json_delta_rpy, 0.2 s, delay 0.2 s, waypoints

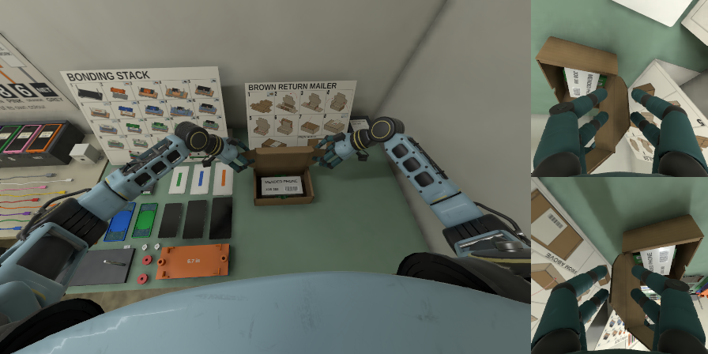R 509 -254 995, 30 53 -79, -91 41 -6, 31, tips 19 -24 131, 19 24 131, -19 24 131, -19 -24 131. L 529 14 994, 21 -57 -79, 96 27 6, 31, tips 18 23 131, 19 -24 131, -19 -23 131, -19 24 131. Base. Head -7 59. Camera 121 -9 1537, 51 -6 -86, -12 -99 0

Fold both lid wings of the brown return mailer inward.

{"right": {"position": {"x": 0.2, "y": 1.6, "z": -0.7}, "rotation": {"roll": 0.1, "pitch": 0.4, "yaw": -0.1}, "grip": 0.27, "thumb": {"thumb_x": 0.0, "thumb_y": 2.5, "thumb_z": 0.0}, "index": {"index_x": 0.0, "index_y": -2.5, "index_z": 0.0}, "middle": {"middle_x": 0.0, "middle_y": -2.5, "middle_z": 0.0}, "ring": {"ring_x": 0.0, "ring_y": 2.5, "ring_z": 0.0}}, "left": {"position": {"x": -0.2, "y": -1.2, "z": -1.1}, "rotation": {"roll": 0.2, "pitch": 0.2, "yaw": 0.1}, "grip": 0.26, "thumb": {"thumb_x": 0.0, "thumb_y": -2.4, "thumb_z": 0.0}, "index": {"index_x": 0.0, "index_y": 2.5, "index_z": 0.0}, "middle": {"middle_x": 0.0, "middle_y": 2.5, "middle_z": 0.0}, "ring": {"ring_x": 0.0, "ring_y": -2.5, "ring_z": 0.0}}, "base": {"forward": -0.2, "left": 0.0, "turn_left": 0.0}, "head": {"pan": -0.2, "tilt": -0.3}}
